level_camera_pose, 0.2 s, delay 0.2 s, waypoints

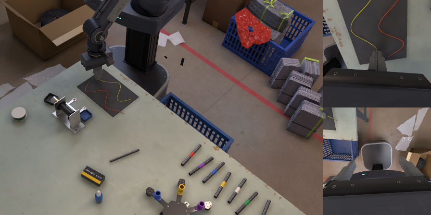R -230 852 1176, 0 100 0, -85 0 52, 110. L -116 1052 934, 3 100 -4, -83 0 -55, 0. Camera 1882, 10 79 60, 99 -13 0
R442713544500600500415500552110 L471763483503600496417500445000

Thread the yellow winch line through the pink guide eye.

L467751476518595473417500445001
